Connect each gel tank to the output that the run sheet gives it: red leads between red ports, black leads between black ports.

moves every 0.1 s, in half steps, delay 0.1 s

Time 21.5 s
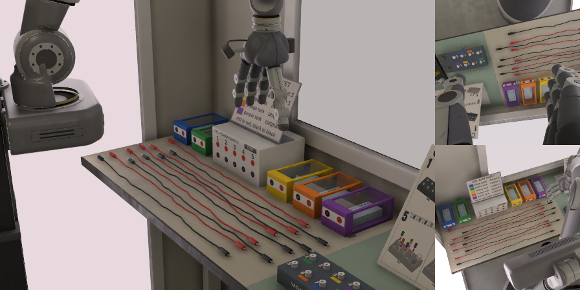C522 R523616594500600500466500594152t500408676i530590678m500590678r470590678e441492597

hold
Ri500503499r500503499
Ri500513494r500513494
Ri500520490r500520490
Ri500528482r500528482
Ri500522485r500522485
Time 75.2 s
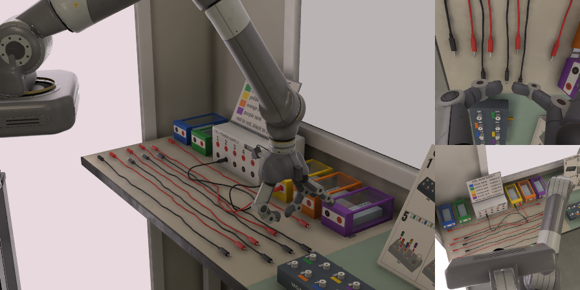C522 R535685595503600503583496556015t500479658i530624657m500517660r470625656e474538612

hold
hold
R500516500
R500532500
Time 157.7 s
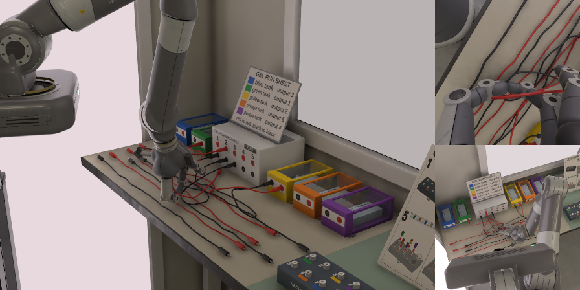C522 R468699657513594533534465587000t500489659i530594676m500507662r470602674e473537617

R500500500
hold
R502498499500502500500
R513486497502504499500
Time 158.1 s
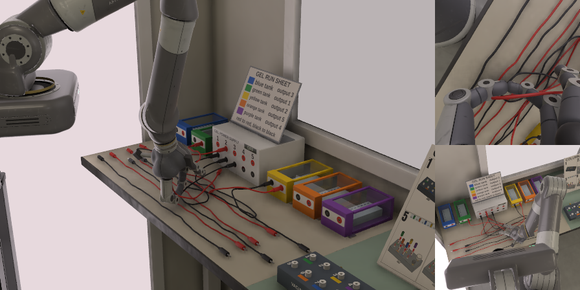C522 R468699657513594532534466588000t500489659i530594676m500507662r470602674e473537619

R523474497507508497500
R534464494509510496500
R543458494512512495500
R545456494512514495500
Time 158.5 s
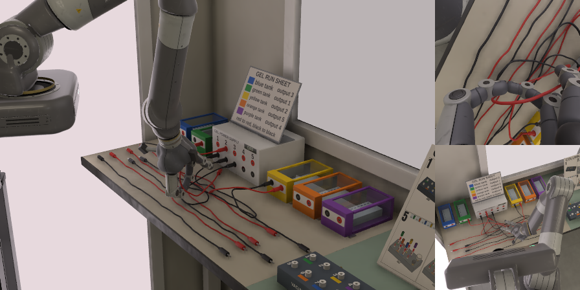C522 R474693656517592536539461583000t500489659i530594676m500507662r470602674e472534612

R545456494512514495500
R545458494512514495500
R548460495512514495500
R556466497510516494500
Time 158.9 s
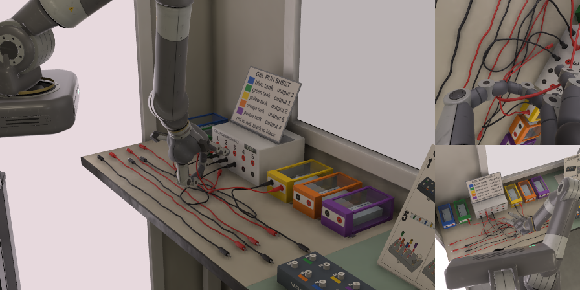C522 R483684655524588540545453576000t500489659i530594676m500507662r470602674e467528601

R560470500510516494500
R563474503510518494500e493500470
R566476499510520494500
R568478500508520494500
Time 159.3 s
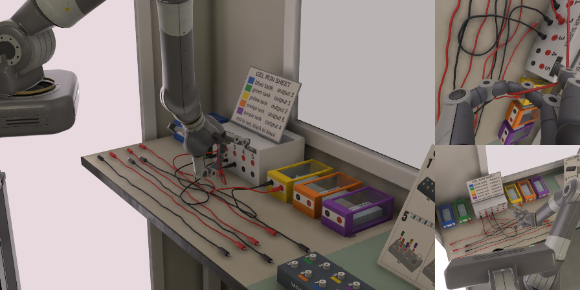C522 R498677656533584542552446566000t500489659i530591678m500507662r470602674e465525595

R572476499508520492500
R575478495510522494500
R576480491511526496500
R578482490511528496500
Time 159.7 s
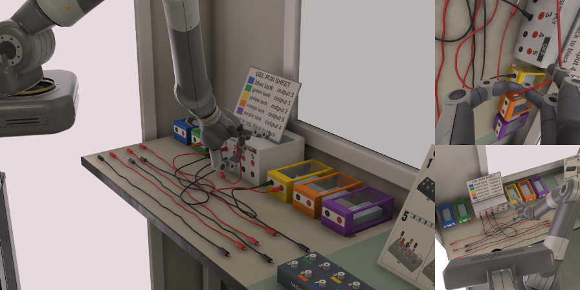C522 R511673659541582540555443561000t500489659i530581681m500507662r470602674e465525597

R581482488511530498500
R579484486510532500500
R561492494510526502500
R546498498506518499500
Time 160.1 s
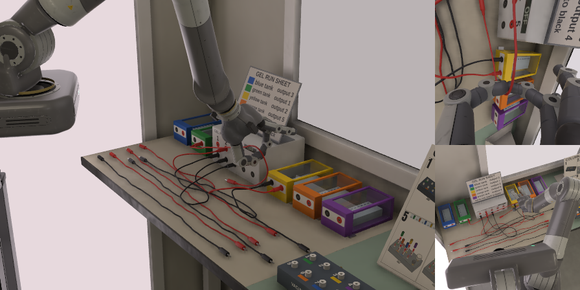C522 R527670657548580535564441549000t500489659i530593677m500507662r470602674e465525602

R536498496502510499500
R530498485500506500500
R525498479500504500500
R522498478500504500500
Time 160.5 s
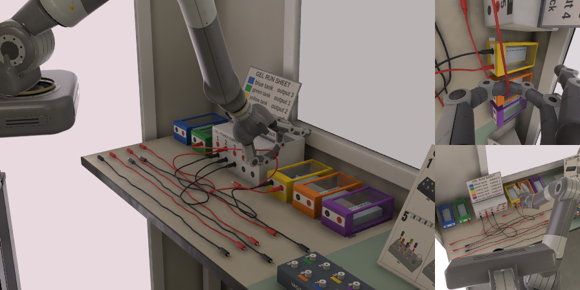C522 R534670656550580533567440543000t500489659i530594676m500507662r470602674e467526603

R519498480
R511500486
hold
hold
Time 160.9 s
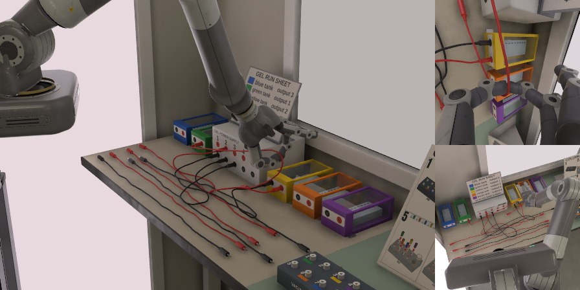C522 R538670652551580532568440542000t500489659i530594676m500507662r470602674e467527601

hold
R500500498
hold
hold
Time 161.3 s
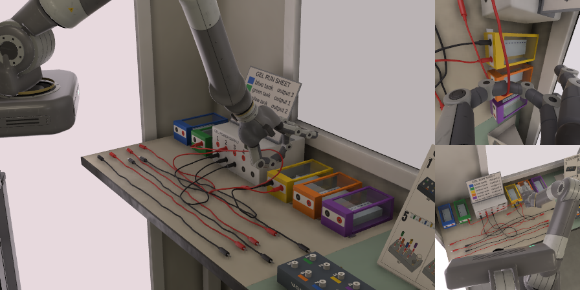C522 R538670652551580532568440542000t500489659i530594676m500507662r470602674e467527600

hold
R492498515
R483496527500502500500
R473500528500510500500
R465508516500516502500
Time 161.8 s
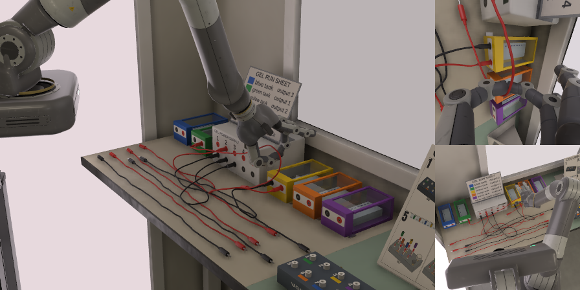C522 R537670654551580532568440542000t500489659i530594676m500507662r470602674e467526603

R461514493500526502500
R459518472497534503500
R455520465497534503500
R450520468497534503500e496498536
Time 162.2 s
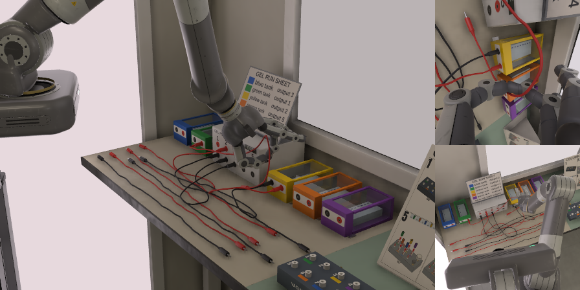C522 R528672654555581521576441529000t500489659i530594676m500507662r470602674e465524615

R447520471497532505500e496498536
R444520475499530506500e495500540
R441518480499530504500e493500537
R441516482499530506500e494502535
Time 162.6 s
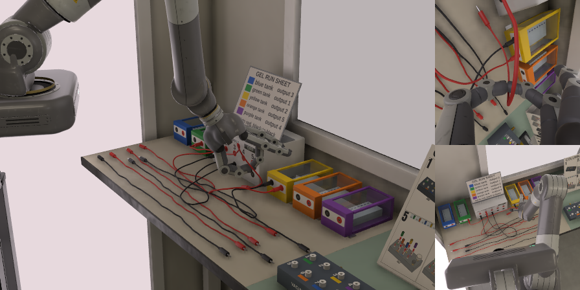C522 R517677647555583507582444510000t500489659i530594676m500507662r470602674e464524622

R440518486499528506500e496504536
R441518490499526506500e498506534
R441520498498524508500
R442520503500522508500
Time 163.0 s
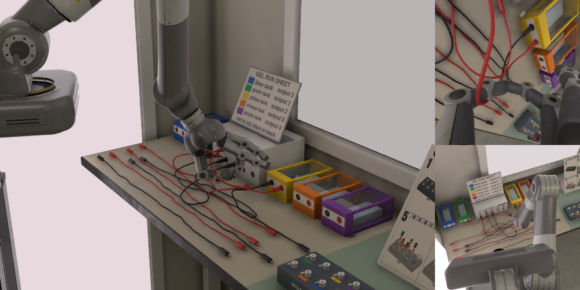C522 R503680643552585495585447492000t500489659i530594676m500507662r470602674e463524629

R444522503500520508500
R446522504500520508500
R449524508503518507500
R451526509503516507500
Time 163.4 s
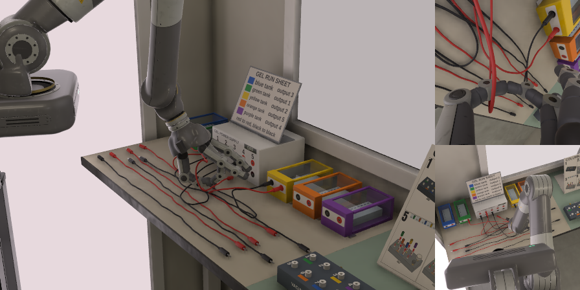C522 R491685644546588488585453477000t500489659i530594676m500507662r470602674e463527636

R457526508502514509500
R460528511502514509500
R464530512503512507500e511526513
R467530511503510507500e514528510
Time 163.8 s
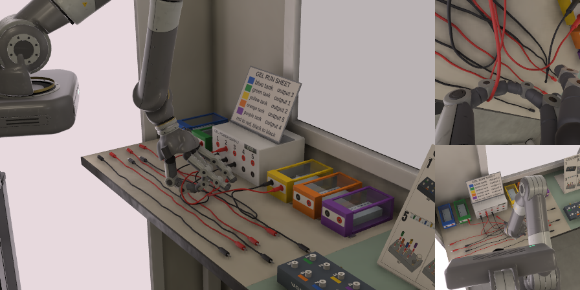C522 R481691646539591485584458467000t500489659i530594676m500507662r470602674e464532641

R469526509503510507500e510524511
R473522510503510505500e508520510
R484512507
hold
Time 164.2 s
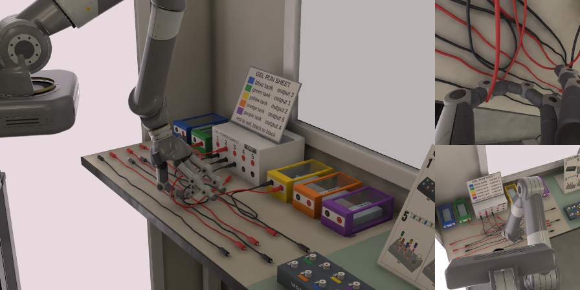C522 R474697648534592483583462459000t500489659i530594676m500507662r470602674e467537643

hold
hold
hold
hold
hold
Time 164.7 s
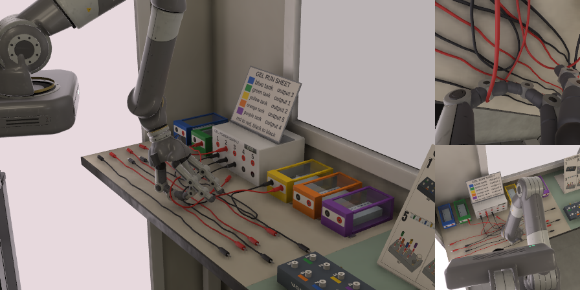C522 R473698649534593483583462459000t500489659i530594676m500507662r470602674e467538643

hold
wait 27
R493498496503500507500t500505497i500502499m500492494r500506497
R485494492507500514500t500498498i500511495m500500496r500514490
R483492492508500516500t500488499i500517491m500512498r500519486
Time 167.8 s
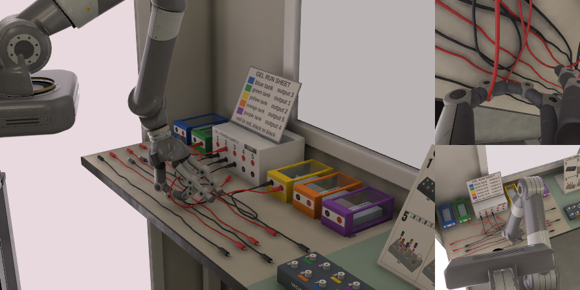C522 R472698648532593484584464459000t500489659i530594676m500507662r470602674e467537642

R485494492508500516500t500482501i500521487m500519499r500514490
R485494494508500516500i500516489m500517500r500512490
R483492494508500516500t500490501i500515489
R483484494508500518500t500495500i500510492
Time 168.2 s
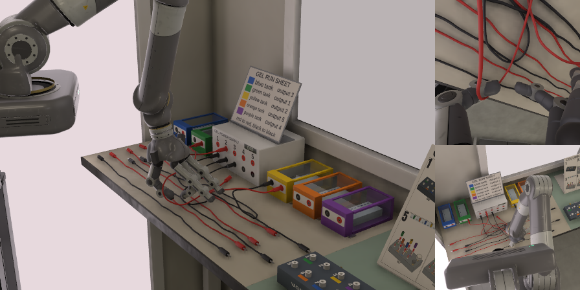C522 R468696647519598491588479457027t500474659i530616663m500524660r470621660e467533635

R485476494508500520500t500498499
R488470497508500518500r500501499
R490468500508500518500i500503497e456456531
R493472503509500514500e446464565
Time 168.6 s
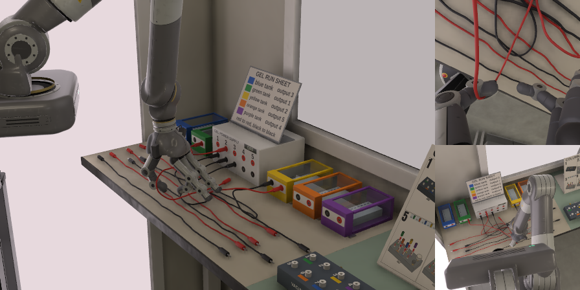C522 R464691646505600497590494456032t500471658i530621660m500526660r470624657e463525632

R499482506506500510500e442478591
R498484501502500509500i500505496e439490601
R501480502503500507500e446494580
R499482504503500505500i500503497e463494545
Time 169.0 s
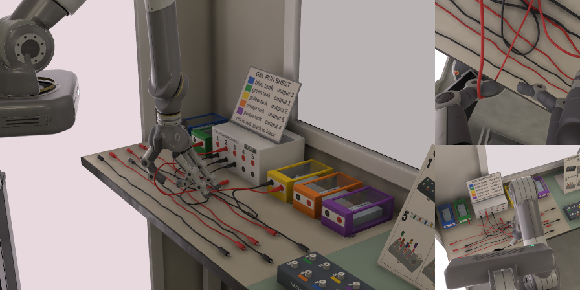C522 R464686647498600501590502456032t500471658i530622659m500526660r470624657e451519649

R496484499503500507500
R496480501504500509500
R495472503507500514500
R496476501505500512500
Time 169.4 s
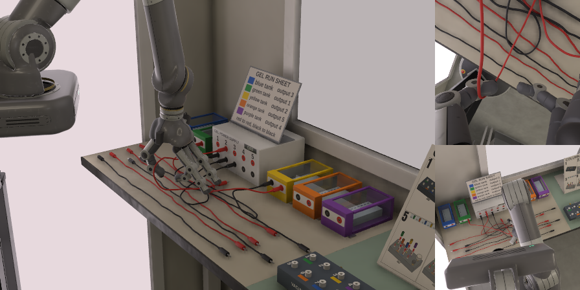C522 R463681648491600505589510456032t500471658i530625656m500526660r470624657e444518655

hold
hold
hold
R498500500
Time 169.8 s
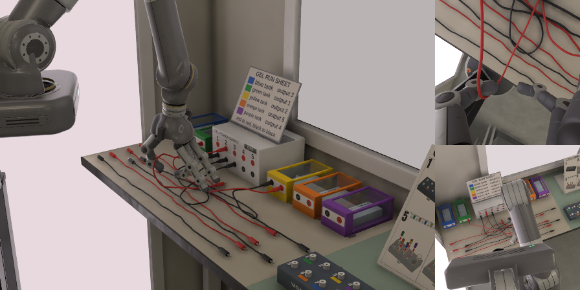C522 R463679647488599506589514456032t500471658i530625656m500526660r470624657e443516655

R500500500t500498500m500503500
R510508502499498498500t500491502m500511504
R522518503497498495500t500488510m500519517
R528526504496496493500t500476517m500525517
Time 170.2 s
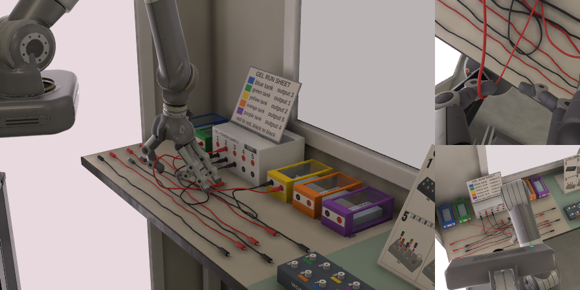C522 R464680648489599506589513457037t500469658i530625656m500529661r470624657e443517656

R532528505496496491500t500477515m500521512
R532528503496496491500
R534526504496494491500
R532526505496492491500m500501500
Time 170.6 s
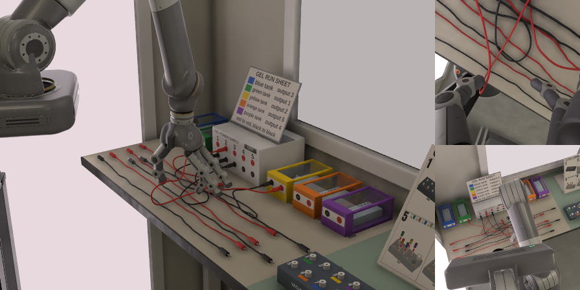C522 R471686649495600502591506459090t500443677i530625656m500556678r470624657e447522658

R531524507498490491500t500500499
R522516509499484494500
R514506511499476496500
R507502512500474498500
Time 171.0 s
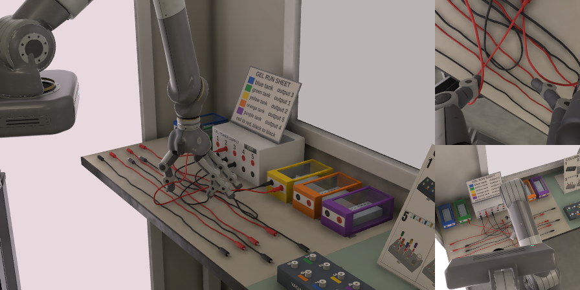C522 R477691650499600500594501467091t500442676i530625656m500556678r470624657e450527659

R507500514500472500500
R507500512500472500500
R505500514500472500500
R505498514500472500500
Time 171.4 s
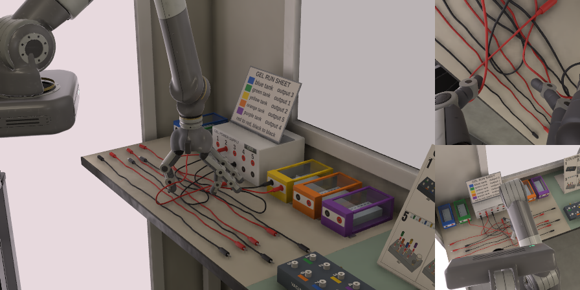C522 R479691653500600500600500490091t500442676i530625656m500556678r470624657e450527659

R507498514500472500500e496502507
R505494514500472500500e494500509
R501488513500472502500m500501500e488494509
R498476510499474504500e479488511
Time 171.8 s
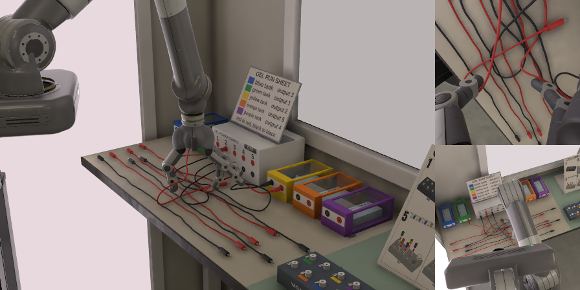C522 R480690656500600500599500512091t500442676i530625656m500556678r470624657e449527660

R496466507499476506500e468480513
R494458509498478508500e464478512
R494458509498480508500e464478512
R494460509498480508500e469480509
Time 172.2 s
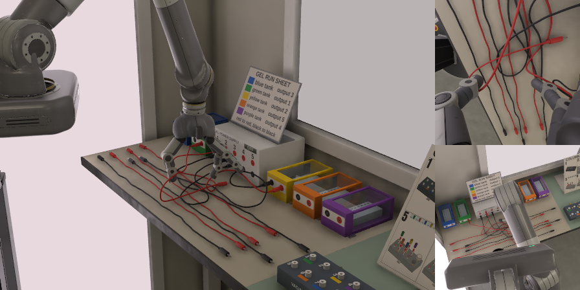C522 R479682658496600499595505530092t500442676i530625656m500557678r470624657e443523663

R494464507497482505500
R497478503497488503500
R498492501
hold
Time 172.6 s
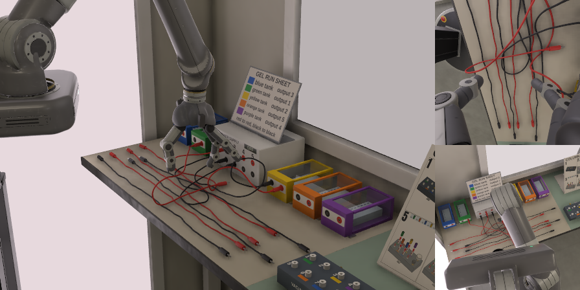C522 R477676659492600496591508540092t500442676i530625656m500557678r470624657e438519664

hold
hold
hold
hold
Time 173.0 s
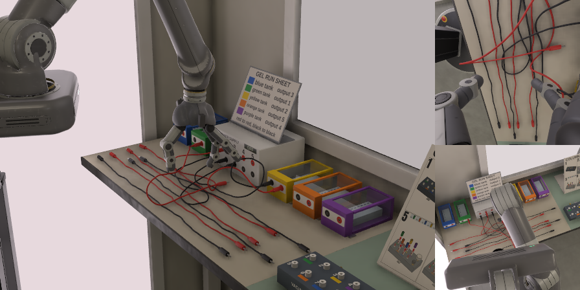C522 R477676660492600496591508540092t500442676i530625656m500557678r470624657e437519664

hold
R501498502500496500500t500502500m500497500
R503496505500490500500t500511498m500488497
R504494507500482498500
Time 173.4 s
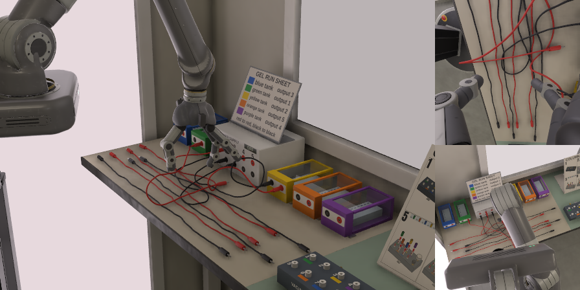C522 R478676660492600496591509541091t500442676i530625656m500557678r470624657e437519664

R506494510502476499500t500512494m500487492
R508494510502466499500t500511489m500485484
R509496512500460498500t500513484m500488486
R511498515500456498500t500512487m500490491
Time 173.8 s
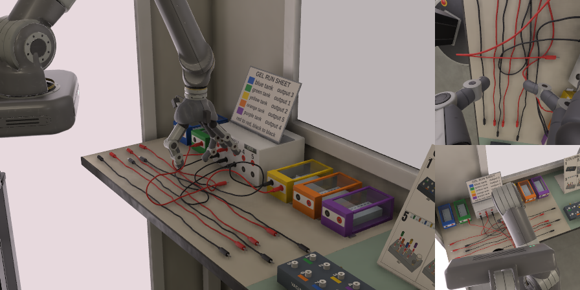C522 R479675662494600496581507558061t500455671i530625656m500539669r470624657e437518663

R512498517502456499500m500491497
R514500518502456499500m500488499
R514502520503456497500t500502499m500488499
R515506524502456499500t500502501m500495500
